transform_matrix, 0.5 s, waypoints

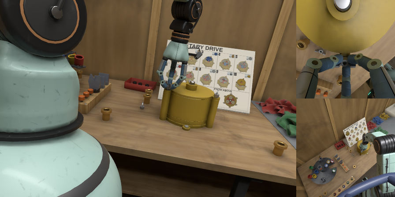R 378 -223 139, -2 6 -100, -100 2 2, 14, tips 0 -15 146, 11 7 146, -14 10 146. Base. Camera -334 -211 342, 93 7 -35, 12 -99 12
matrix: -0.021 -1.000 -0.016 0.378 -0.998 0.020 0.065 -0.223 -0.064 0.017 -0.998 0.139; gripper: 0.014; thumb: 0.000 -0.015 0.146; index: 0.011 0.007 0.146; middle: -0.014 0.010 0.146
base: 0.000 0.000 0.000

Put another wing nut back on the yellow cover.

matrix: -0.021 -1.000 -0.014 0.378 -0.998 0.020 0.063 -0.224 -0.063 0.016 -0.998 0.142; gripper: 0.000; thumb: 0.000 -0.010 0.145; index: 0.008 0.006 0.145; middle: -0.008 0.006 0.143
